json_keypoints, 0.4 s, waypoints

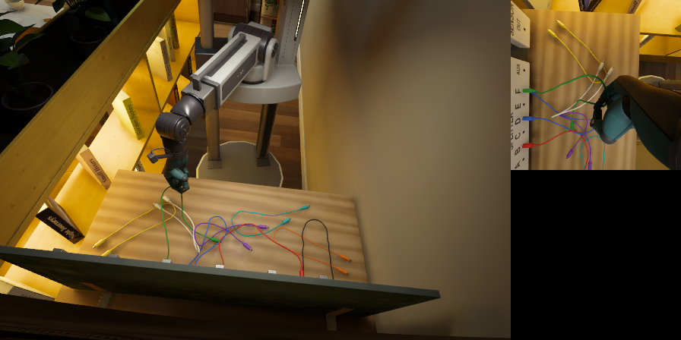R 583 -268 175, 64 39 -67, -43 -54 -72, 0, tips 16 44 103, 20 51 103, 7 32 70, -8 29 64, -18 31 57. Base. Camera 1011 -161 899, -57 15 -81, 12 99 9
{"arm": {"points": [506.8, -314.1, 254.5, 587.5, -262.1, 181.8, 579.0, -273.0, 167.3], "thumb": [15.5, 43.9, 102.5], "index": [19.8, 51.4, 103.3], "middle": [6.8, 32.4, 69.7], "ring": [-8.1, 28.9, 63.7], "little": [-17.6, 30.8, 56.5]}, "base": [0.0, 0.0, 0.000]}

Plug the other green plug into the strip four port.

{"arm": {"points": [478.7, -294.1, 217.5, 556.9, -267.7, 129.9, 544.3, -278.3, 117.7], "thumb": [20.3, 59.8, 89.3], "index": [24.8, 32.7, 85.2], "middle": [6.7, 32.3, 70.6], "ring": [-7.8, 29.3, 62.4], "little": [-16.5, 30.9, 57.5]}, "base": [-0.8, -0.3, 0.000]}
